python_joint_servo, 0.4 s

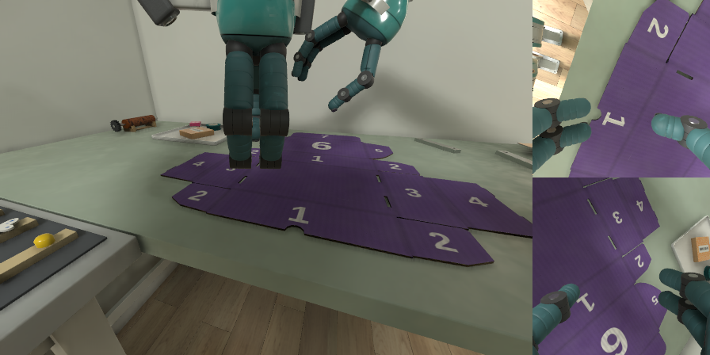R joints 102 47 -57 83 104 -71 -4, 578 21 949, 2 60 -80, 50 69 52, 73, tips 0 -47 146, 12 43 147, -12 43 147. L joints 108 52 -69 129 88 -97 -63, 382 78 887, 12 7 -99, 95 27 13, 49, tips 0 34 131, 12 -33 132, -12 -33 132. Torso joints 393. Base. Head 13 25. Camera 187 21 951, 88 20 -42, 23 -97 0
right.servo_j([1.787, 0.825, -0.996, 1.445, 1.808, -1.231, -0.069])
right.gripper.move(0.073)
right.move_thumb(0.000, -0.047, 0.146)
right.move_index(0.012, 0.043, 0.147)
right.move_middle(-0.012, 0.043, 0.147)
left.servo_j([1.883, 0.907, -1.199, 2.248, 1.538, -1.686, -1.107])
left.gripper.move(0.049)
left.move_thumb(0.000, 0.034, 0.131)
left.move_index(0.012, -0.033, 0.132)
left.move_middle(-0.012, -0.033, 0.132)
torso.move(0.393)
base.move(0.000, 0.000, 0.000)
head.move(0.228, 0.437)

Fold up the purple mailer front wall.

right.servo_j([1.702, 0.782, -1.006, 1.356, 1.803, -1.109, -0.123])
right.gripper.move(0.060)
right.move_thumb(0.000, -0.042, 0.146)
right.move_index(0.012, 0.035, 0.147)
right.move_middle(-0.012, 0.035, 0.147)
left.servo_j([1.852, 0.897, -1.225, 2.250, 1.493, -1.669, -1.103])
left.gripper.move(0.050)
torso.move(0.395)
